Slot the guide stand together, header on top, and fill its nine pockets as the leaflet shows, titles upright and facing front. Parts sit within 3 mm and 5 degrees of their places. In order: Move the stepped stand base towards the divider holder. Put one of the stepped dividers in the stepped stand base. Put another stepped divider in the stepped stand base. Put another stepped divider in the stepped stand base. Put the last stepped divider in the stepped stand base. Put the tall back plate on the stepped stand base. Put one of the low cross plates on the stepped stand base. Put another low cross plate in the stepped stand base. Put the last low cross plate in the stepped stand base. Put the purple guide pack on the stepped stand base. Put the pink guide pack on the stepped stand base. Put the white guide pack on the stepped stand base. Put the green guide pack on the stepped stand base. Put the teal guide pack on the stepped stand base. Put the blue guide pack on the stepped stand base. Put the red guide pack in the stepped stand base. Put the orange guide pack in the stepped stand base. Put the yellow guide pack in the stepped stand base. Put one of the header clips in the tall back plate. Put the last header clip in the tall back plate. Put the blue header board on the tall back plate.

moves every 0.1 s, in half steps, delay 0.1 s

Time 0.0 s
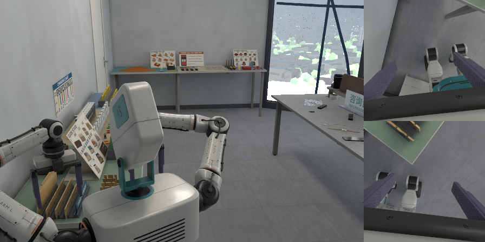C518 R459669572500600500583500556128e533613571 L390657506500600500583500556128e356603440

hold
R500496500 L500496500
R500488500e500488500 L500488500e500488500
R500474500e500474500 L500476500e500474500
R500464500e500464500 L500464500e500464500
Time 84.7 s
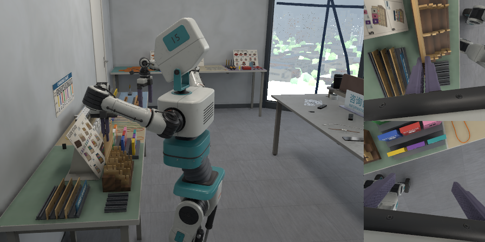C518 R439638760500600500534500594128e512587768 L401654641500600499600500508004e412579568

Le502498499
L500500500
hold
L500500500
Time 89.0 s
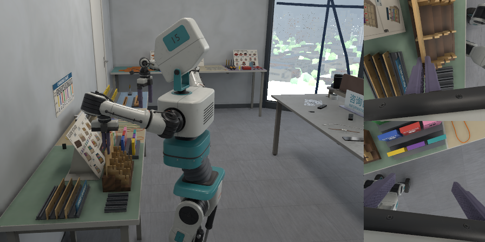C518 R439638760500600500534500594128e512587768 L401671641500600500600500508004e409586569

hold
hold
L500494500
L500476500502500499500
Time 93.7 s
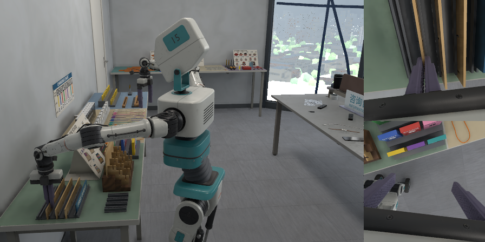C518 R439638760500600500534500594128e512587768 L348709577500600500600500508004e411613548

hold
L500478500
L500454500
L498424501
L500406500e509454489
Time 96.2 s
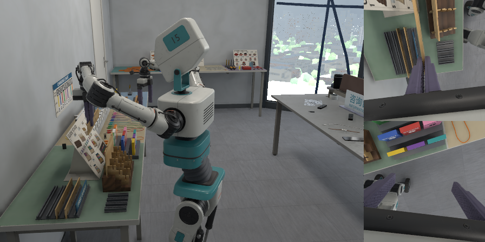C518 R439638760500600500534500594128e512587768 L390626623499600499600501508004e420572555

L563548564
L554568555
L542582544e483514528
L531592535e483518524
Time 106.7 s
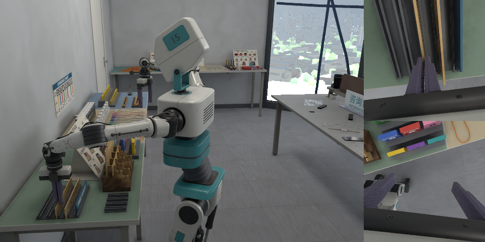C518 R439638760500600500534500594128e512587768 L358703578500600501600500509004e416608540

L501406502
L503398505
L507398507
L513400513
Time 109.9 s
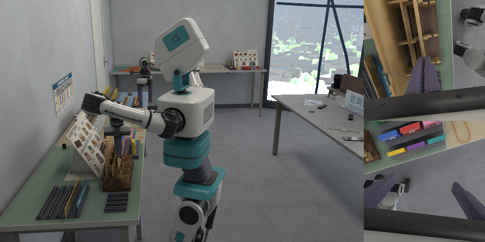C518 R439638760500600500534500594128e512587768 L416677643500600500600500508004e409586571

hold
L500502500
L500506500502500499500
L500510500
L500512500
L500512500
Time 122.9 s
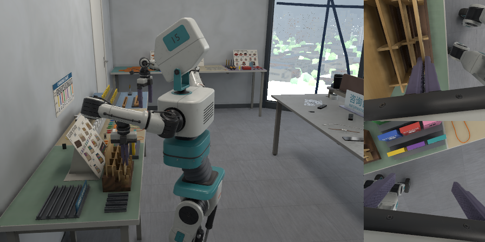C518 R439638760500600500534500594128e512587768 L423687643500600500600500509004e406592576

L500510500
L502510499
L501510502
L501512502
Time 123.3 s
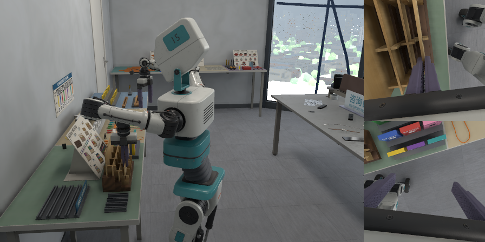C518 R439638760500600500534500594128e512587768 L423689643500600501600500508004e406593575

L500512500
L500510500
L500510500
L500512500501500502500
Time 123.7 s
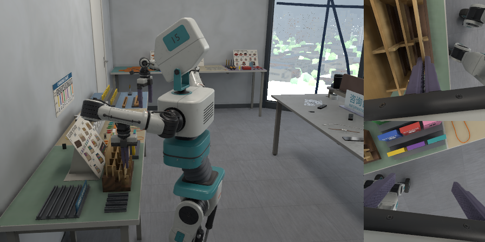C518 R439638760500600500534500594128e512587768 L423692643500600501600500508004e405594576

L500512500
L502510499
L500510500
L500510500
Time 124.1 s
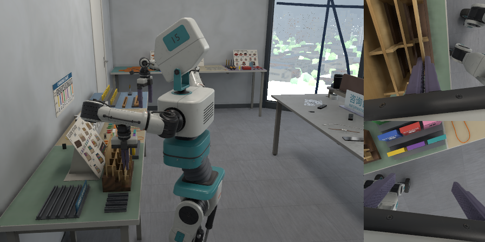C518 R439638760500600500534500594128e512587768 L423694643499600501600501508004e405596576

L500510500
L500510500
L500512500
L500512500
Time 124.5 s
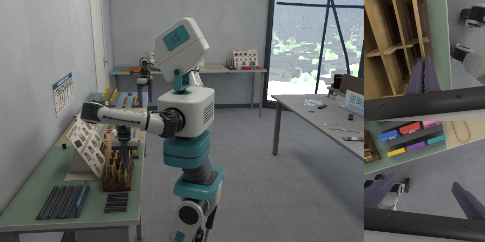C518 R439638760500600500534500594128e512587768 L423697643499600501600501508004e405597577

L500510500
L500510500
L500512500e499502506
L500514500e498504508
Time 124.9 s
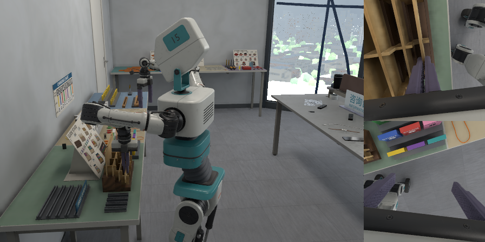C518 R439638760500600500534500594128e512587768 L423699643499600502600501508004e404598577

L500514500497500499500e499508513
L500512500e499504506
L500510500
L500510500
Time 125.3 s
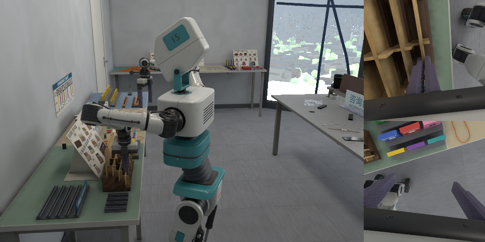C518 R439638760500600500534500594128e512587768 L423702643499600501600501508004e404599579

L500510500
L500508500
L500506500
hold
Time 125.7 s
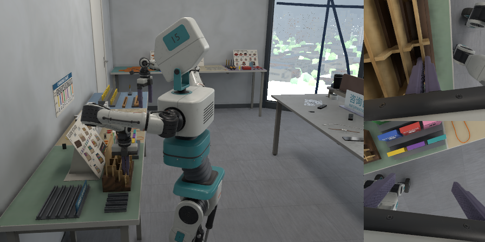C518 R439638760500600500534500594128e512587768 L423704643499600501600501508004e404600579

hold
L500500500500500500500
hold
hold
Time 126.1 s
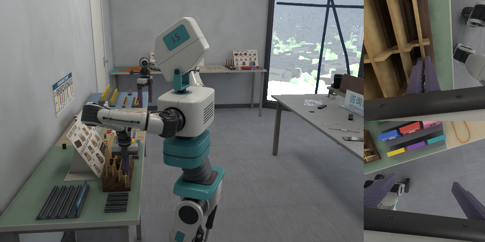C518 R439638760500600500534500594128e512587768 L423704643499600500600501508004e404600580

hold
R492504498499514498490 L500500500500500500510
R483512497498528497470 L500496500
R475520495495544493500 L500480500502500499500
R468526493494560492460 L500458500
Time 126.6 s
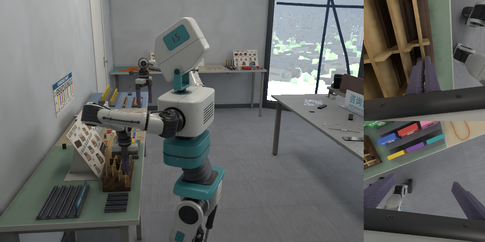C518 R437640760501600499544500590128e510586768 L423703643499600500600501508004e404600580

R462528490494566492460 L499428498
R460530491494568495460e458496488 L497404495
R460534491492568496468e464500490 L489396488500500500500e519442458
R459540489491566497474e468510493 L483398478e522448451
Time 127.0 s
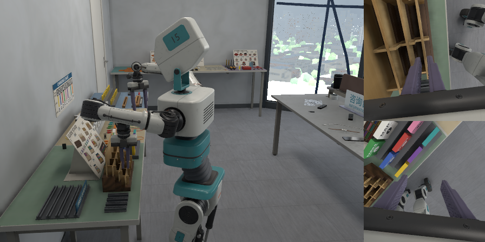C518 R430646758506600493581500559065e501586765 L423689642499600501600501508014e406593575

R463562492492558498500e476520500 L471404469e524460440
R469584494493548500495e483530504 L463410457e525472434
R478592496496534501500 L454420447e526484429
R486590497498520501500 L445430438e528492428
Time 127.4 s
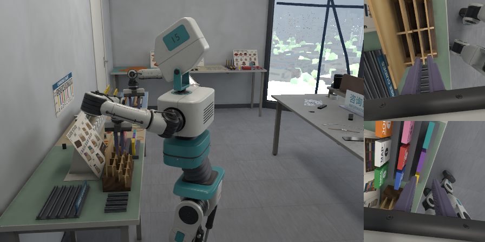C518 R422659756503599484598500518034e495590764 L417667636499600502600501508014e412583561

R493574497498508501500 L441442431e529502432
R499554498498504501500 L436452428e529506436
R500534500 L434460424
R500520500 L433466423
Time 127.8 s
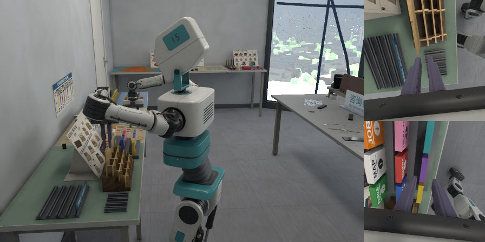C518 R420676755502598482600500508034e493596765 L405653621500600502600500508014e418583546

R500510500 L431468421
L431468421
L431468421e518506473
L434468424e515502480
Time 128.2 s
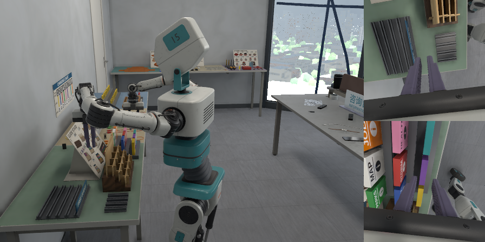C518 R420678755501598482600500508034e492597765 L390646603500600502600500508014e424588535

L442472436e509502489
L453480450e504502495
L469488465e503498498
L482494481e502498499
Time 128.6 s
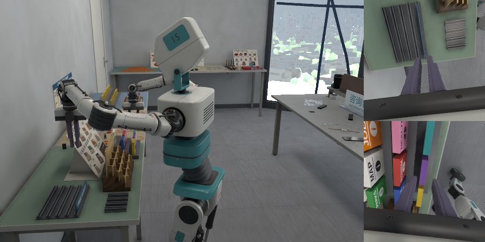C518 R420678755501598482600500508034e492597765 L378639589500600502600500508014e426588532

L492496491
hold
hold
hold
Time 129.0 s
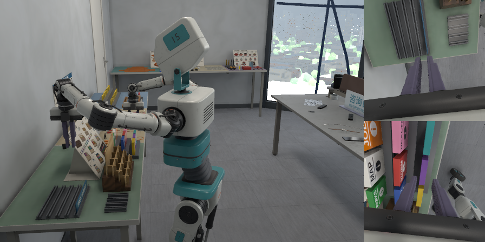C518 R420678755501598482600500508034e492597765 L376638586500600501600500508014e426588532

R498518501
R496536501500498500500
R496548501
R496546501
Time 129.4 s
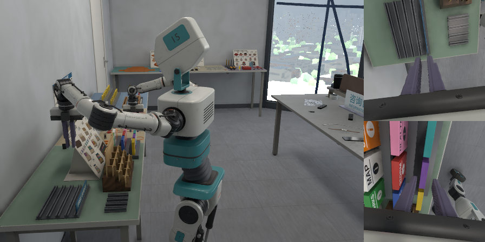C518 R419684756502598482600500508034e491599765 L376638586500600501600500508014e426588532

R497536499
R498524501
hold
R500502500
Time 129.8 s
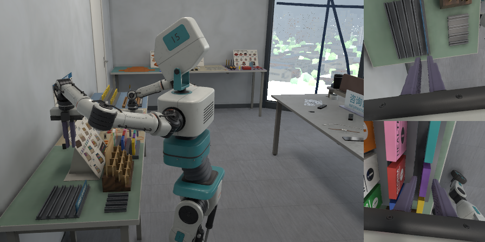C518 R419691756502598482600500509034e489602765 L376638586500600501600500508014e426588532

R500500500500500500466
hold
hold
hold
hold
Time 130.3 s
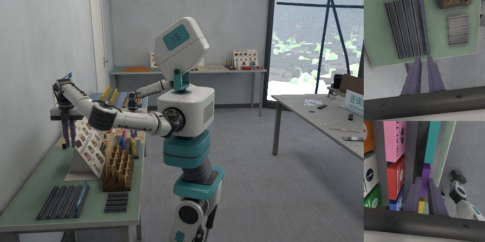C518 R419691756502598482600500509015e489602765 L376638586500600501600500508014e426588532

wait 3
R500478500
R500452500
R499424498
R499406498
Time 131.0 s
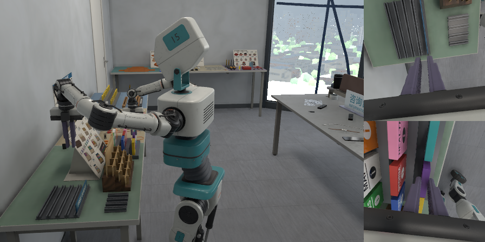C518 R419686756501598483600500509015e490601765 L376638586500600501600500508014e426588532

R499396496e510456493
R500394493e505452489
R500396486
R497398478
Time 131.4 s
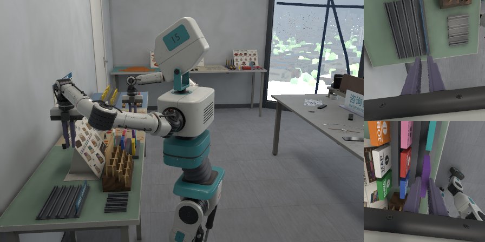C518 R418664755501598482600500509015e493592764 L376639586500600501600500508014e426588532

R495402467
R495406457
R493412444501500502500
R491422431e489456474
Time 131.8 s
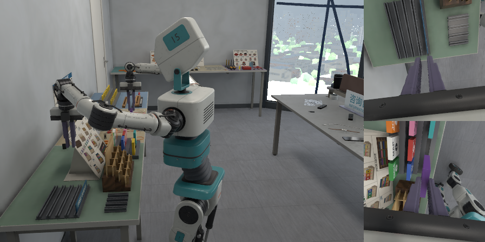C518 R418642748501598483600500508015e492583761 L376638586500600501600500508014e426588532

R491436419
R491448412
R489462403498500501500
R487474400
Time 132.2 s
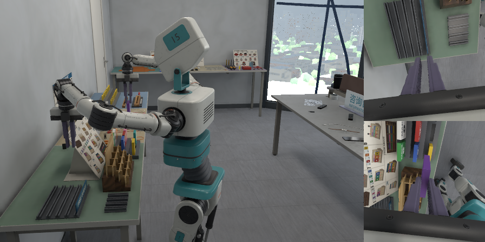C518 R416627731501599484600501508015e488575755 L376638586500600501600500508014e426588532

R488484397e474474465
R487492395498500501500e474474462
R489496396e470480460
R488494397e468482457
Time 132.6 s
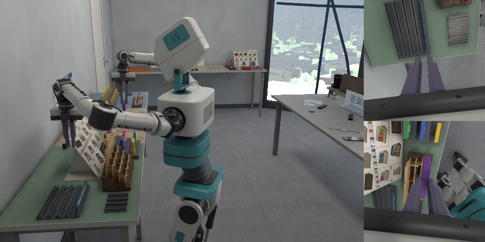C518 R414623708500599483600501508015e482569747 L376638586500600501600500508014e426588532

R487494395
R488496394499500503500
R488500394
R488502397e467488440
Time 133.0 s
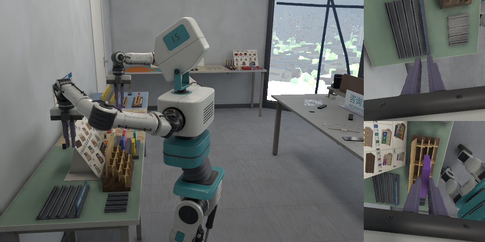C518 R411622685499599483600502508015e475566736 L376638586500600501600500508014e426588532

R486512398498500501500e468492439
R487520400e468498439
R488536404498500501500e468506442
R489550410
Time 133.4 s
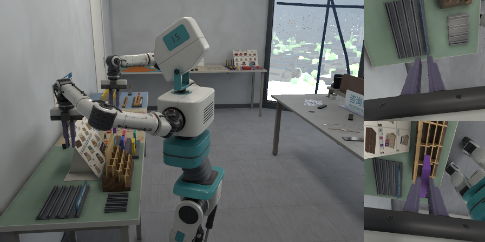C518 R409625662499599483600503508015e467564722 L376638586500600501600500508014e426588532

R491568426499500503500
R492580442
R497584463
R498580479498500501500
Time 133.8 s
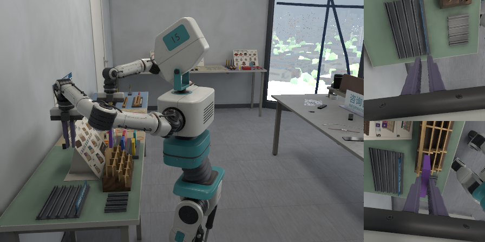C518 R407639645498599483600504508015e460568711 L376638586500600501600500508014e426588532

R499562491
R500544500
R499526503
R500514500e501500497
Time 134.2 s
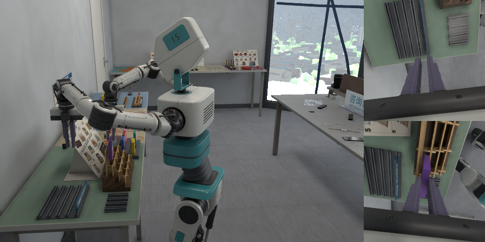C518 R407654642497598482600504508015e456574711 L376638586500600501600500508014e426588532

hold
hold
hold
hold
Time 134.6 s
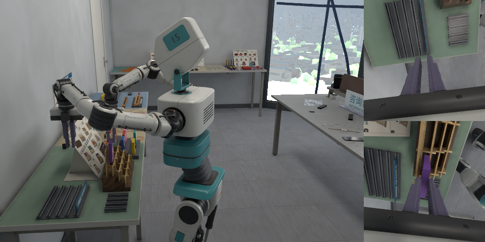C518 R407655642497598482600504508015e456574710 L376638586500600501600500508014e426588532

R498508501498500501500
R498518501
R499524503499500498500
R500528500501500497500
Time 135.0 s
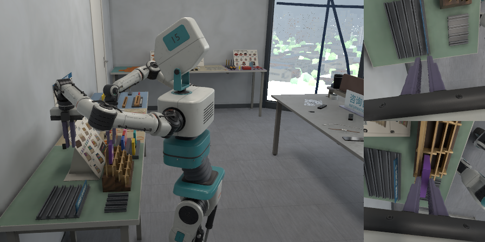C518 R406658642497598482600505508015e456575711 L376638586500600501600500508014e426588532

R501536497
R502540499501500502500
R500538500
R498534501499500498500
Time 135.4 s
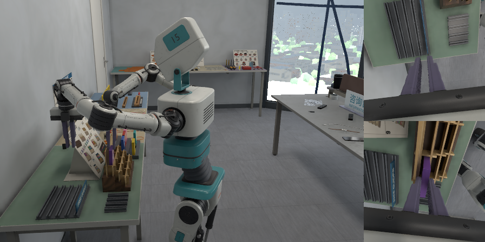C518 R406666642497598482600504508015e454578710 L376638586500600501600500508014e426588532

R498524501499500498500
R501514502498500501500
R503506501499500503500
hold
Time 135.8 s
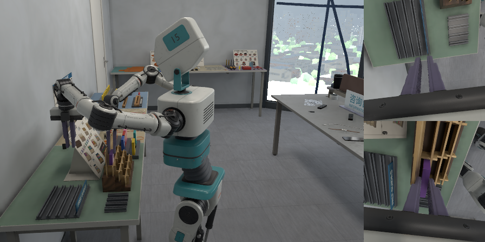C518 R406671642497598481600504508015e453581711 L376638586500600501600500508014e426588532

hold
R500500500500500500510
R500500500500500500504
hold
hold
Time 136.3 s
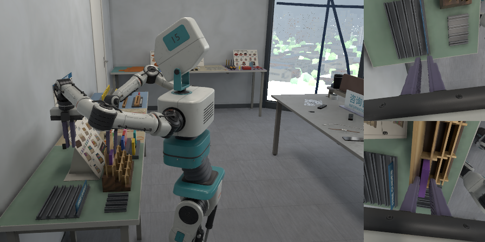C518 R407671642497598481600505508024e453581711 L376638586500600501600500508014e426588532

hold
hold
R500496500
R502480499
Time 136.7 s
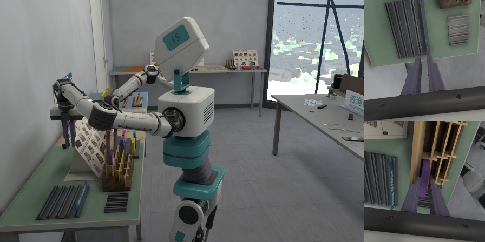C518 R406671642497598481600505508019e453581711 L376638586500600501600500508014e426588532

R503456501
R502428503e518464502
R503408508
R504404527502500499500
